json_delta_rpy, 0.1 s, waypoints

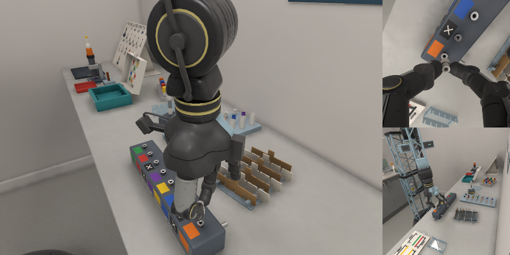R 541 -327 119, 4 4 -100, 81 59 6, 7, tips 0 -17 176, 30 95 176, 0 14 178, -30 95 176. Base. Camera 405 -584 434, 37 78 -50, 90 -44 -2

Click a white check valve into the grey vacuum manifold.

{"arm": {"position": {"x": -0.1, "y": -1.1, "z": -12.3}, "rotation": {"roll": -0.2, "pitch": 0.0, "yaw": 0.0}, "grip": 0.00, "thumb": {"thumb_x": 0.0, "thumb_y": 5.6, "thumb_z": -2.3}, "index": {"index_x": 0.0, "index_y": -0.2, "index_z": -0.1}, "middle": {"middle_x": 0.0, "middle_y": -8.5, "middle_z": -3.3}, "ring": {"ring_x": 0.0, "ring_y": -0.2, "ring_z": -0.1}}, "base": {"forward": 0.2, "left": 0.0, "turn_left": 0.0}}
